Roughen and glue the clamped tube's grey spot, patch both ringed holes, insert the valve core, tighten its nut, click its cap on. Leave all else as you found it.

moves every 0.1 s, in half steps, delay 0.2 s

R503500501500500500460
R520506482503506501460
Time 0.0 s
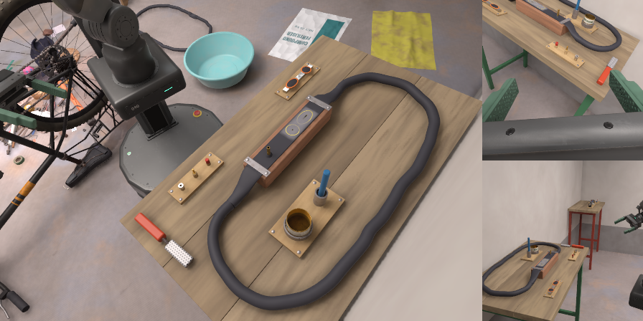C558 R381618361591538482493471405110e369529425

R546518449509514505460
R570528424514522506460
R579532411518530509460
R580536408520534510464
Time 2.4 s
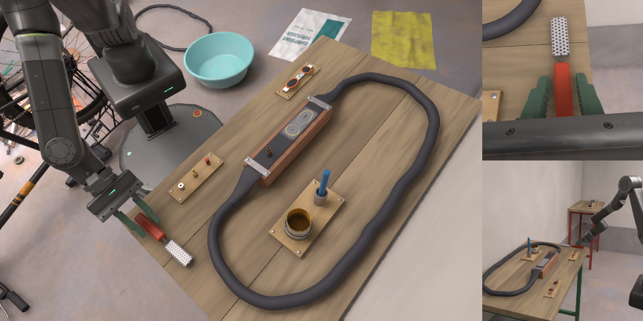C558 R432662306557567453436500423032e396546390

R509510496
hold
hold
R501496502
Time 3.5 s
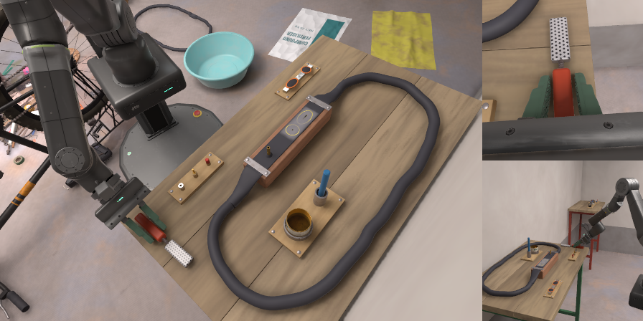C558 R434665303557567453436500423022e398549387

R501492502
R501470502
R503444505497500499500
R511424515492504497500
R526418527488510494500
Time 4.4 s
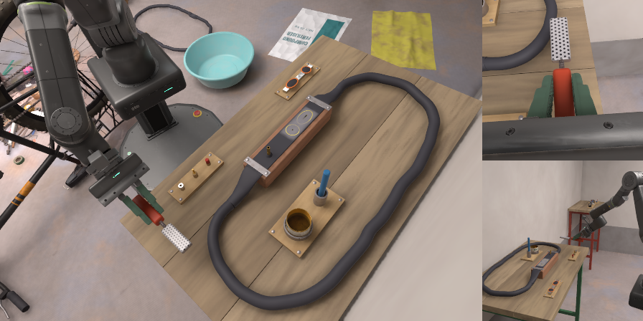C558 R440647309556562445432497427021e399538402

R576478579497512495500
R575482582500512496500
R575486582501512497500
R573492578501510497500
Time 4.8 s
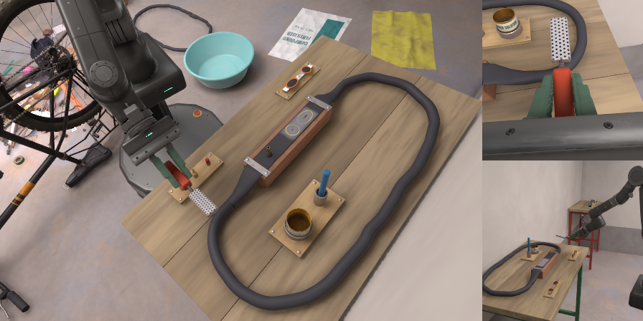C558 R456640325553557437425497434021e404532417

R556498562504508498500
R539498544502506499500e506498513
R532498534503504501500e502498508
R529498533504502500500e507498510
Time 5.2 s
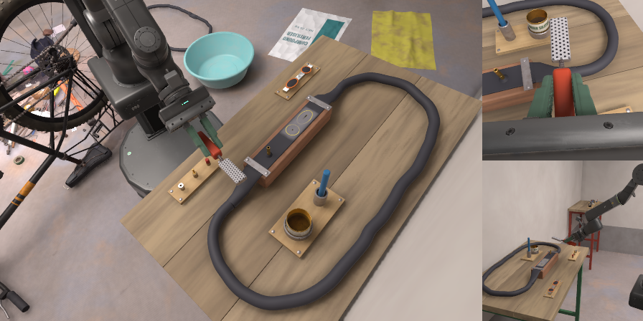C558 R471638341548557434420499441021e408530426

R538500542504502500500e514498515
R554502561505506502500
R570508577508506503500
R576512584511504504500
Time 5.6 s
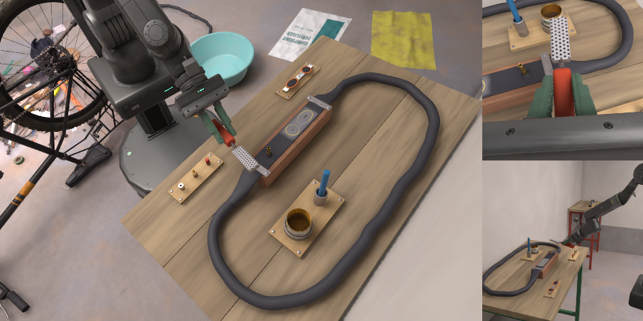C558 R478638348546559434418500443021e410529429

R571520579512502506500
R564530574510500506500
R551536560510500506500
R530536534508500507500
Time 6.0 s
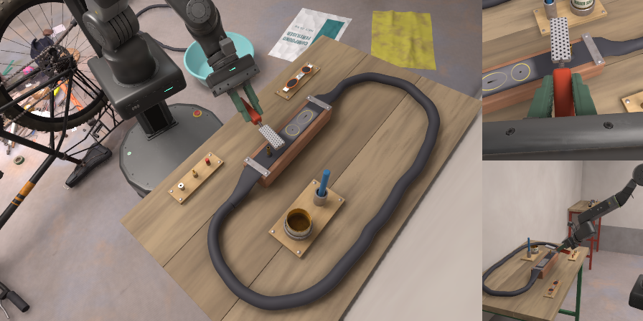C558 R493641365541565436416501446021e417530433

R511534513504502505500
R501528502
R498518501
R496506502
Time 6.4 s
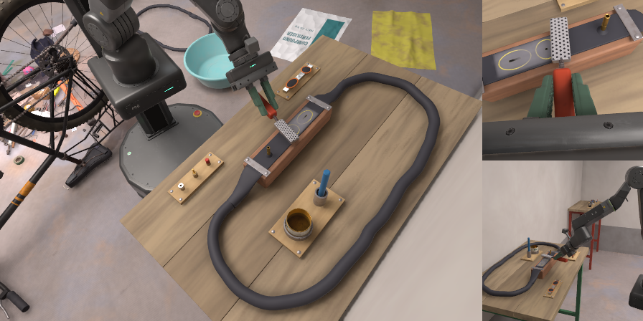C558 R501649373537571440415499447021e426533432

hold
hold
R518504524
R539506548
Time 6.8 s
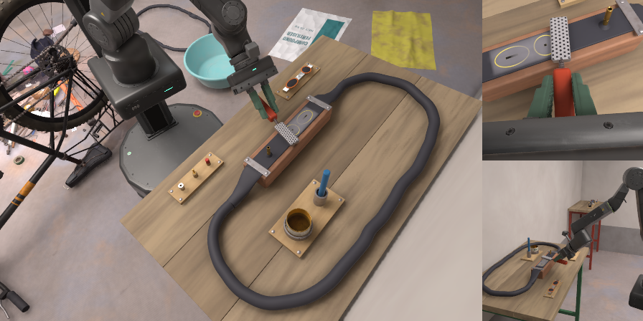C558 R501651373538570439415499447021e428534431

R552506562
R553506563
R553506563
R544506554
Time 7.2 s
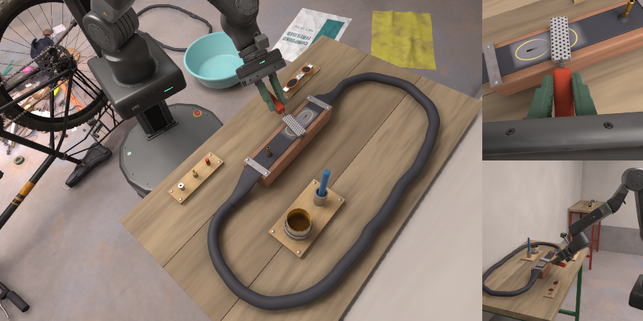C558 R508651381537569438415499448021e432535435

R509506514
R471506472
R446504444
R440504435
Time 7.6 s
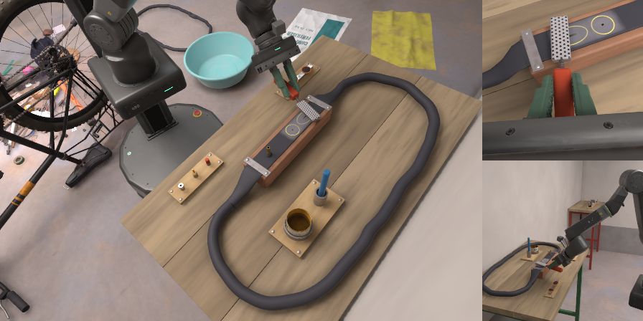C558 R516652390538569438415499447022e436537438

R442504439
R451504448
R485504487
R523504529
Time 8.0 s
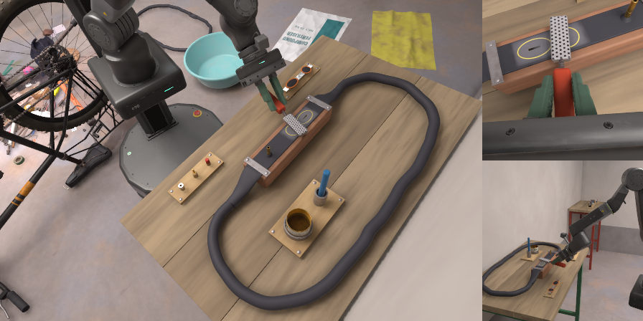C558 R505652378538570439416500446021e430535433

R548504559
R553504565
R553504563
R543504553
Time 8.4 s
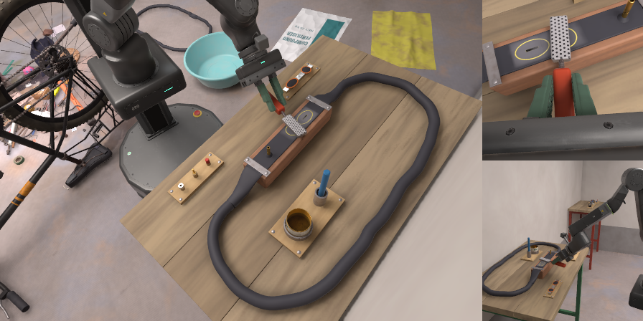C558 R508652381537570439415499448021e432535434

R508504512
R470504470
R446504444
R441504437
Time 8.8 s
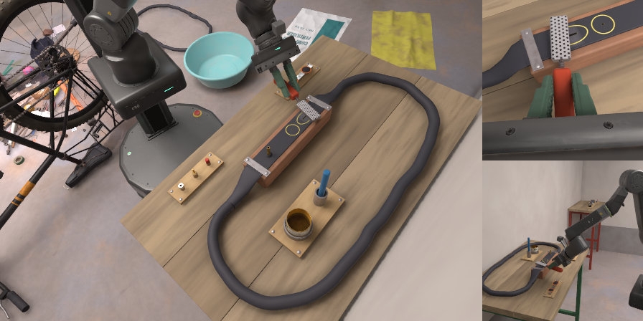C558 R516652390538569439415499447021e436537438

R444504438
R451504448
R485504487
R524504531
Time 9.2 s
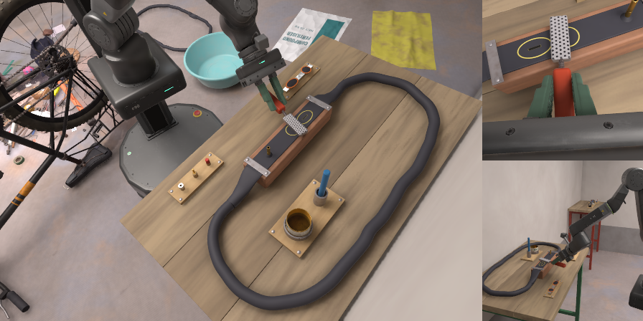C558 R505652378538570439416500446021e430535433

R548504559
R553504565
R552504562
R542504551
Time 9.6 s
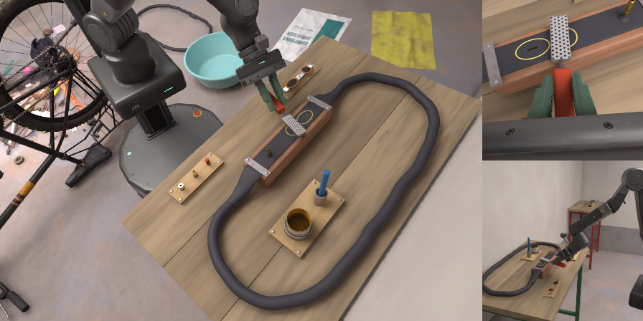C558 R508652381537570439415499448021e432535435

R508504512
R473504471
R448504443
R441504437
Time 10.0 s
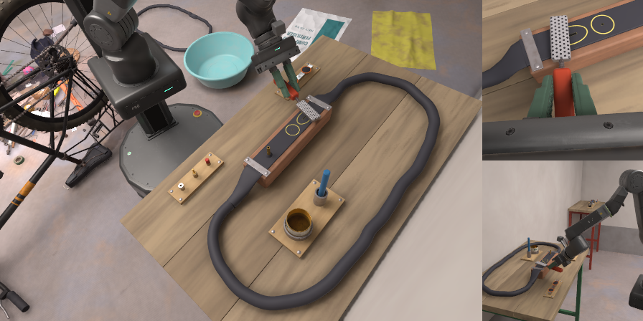C558 R516652390538569439415499447021e436537438

R442504439
R447504445
R465504464
hold
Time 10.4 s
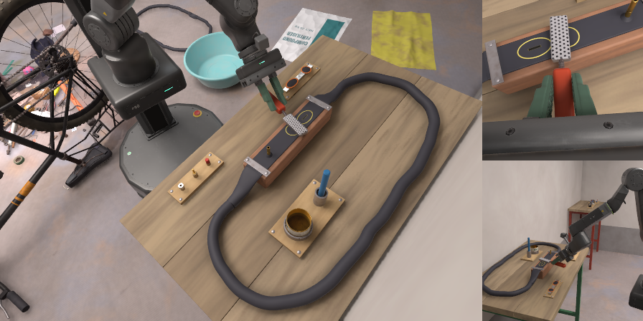C558 R505652378538570439416500446021e430535433

hold
hold
R490476494500500500500
R483452484496498497500
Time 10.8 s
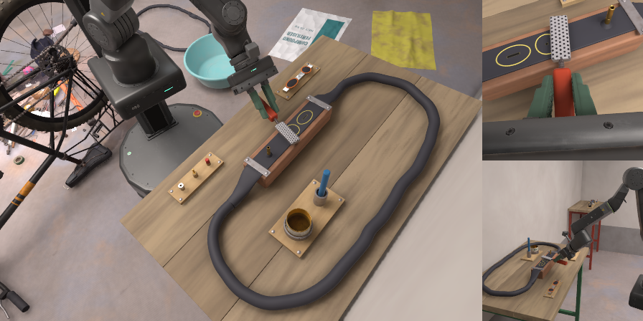C558 R501652374538570439415500447021e428534431

R460442459492498493500
R438452435489500490500
R426466420489498492500
R423478417488496494500
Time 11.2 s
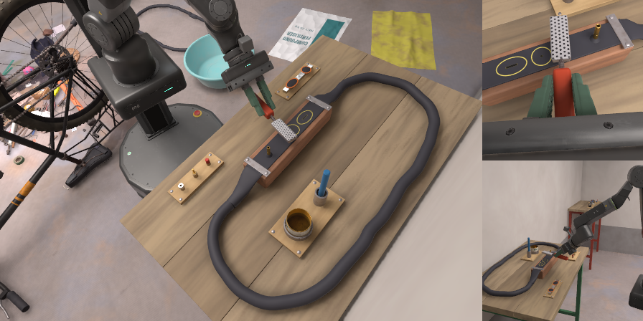C558 R497644369540567438416500446021e421531433

R421486418489494496500
R425488423491494495500
R440492435492494497500
R456498455e493502486
